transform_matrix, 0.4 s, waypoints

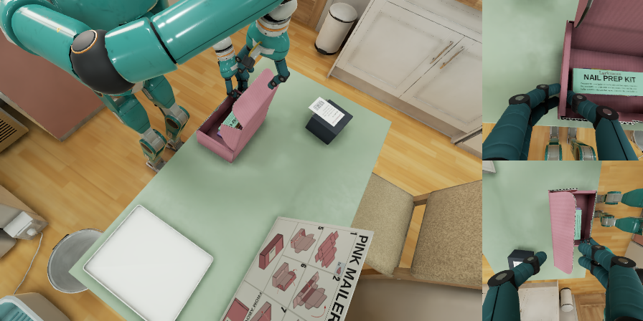R 535 -18 309, -4 14 -99, -100 -2 4, 48, tips 0 -33 145, 12 32 146, -12 32 146. L 429 102 62, 47 -4 -88, 2 -100 5, 4, tips 0 11 145, 12 -10 146, -12 -11 146. Base. Camera 684 -423 717, -15 41 -90, 84 53 10
right matrix: 0.017 -0.999 -0.040 0.535 -0.990 -0.022 0.139 -0.018 -0.140 0.037 -0.989 0.309; gripper: 0.048; thumb: 0.000 -0.033 0.145; index: 0.012 0.032 0.146; middle: -0.012 0.032 0.146
left matrix: 0.880 0.023 0.474 0.429 0.046 -0.998 -0.037 0.102 0.472 0.054 -0.880 0.062; gripper: 0.004; thumb: 0.000 0.011 0.145; index: 0.012 -0.010 0.146; middle: -0.012 -0.011 0.146
base: 0.000 0.000 0.000

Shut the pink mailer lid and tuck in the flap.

right matrix: 0.017 -0.999 -0.039 0.535 -0.990 -0.022 0.139 -0.018 -0.140 0.037 -0.989 0.309; thumb: 0.000 -0.033 0.146
left matrix: 0.881 0.039 0.471 0.428 0.061 -0.998 -0.032 0.101 0.469 0.057 -0.881 0.061; gripper: 0.007; thumb: 0.000 0.013 0.145; index: 0.012 -0.012 0.146; middle: -0.012 -0.013 0.147
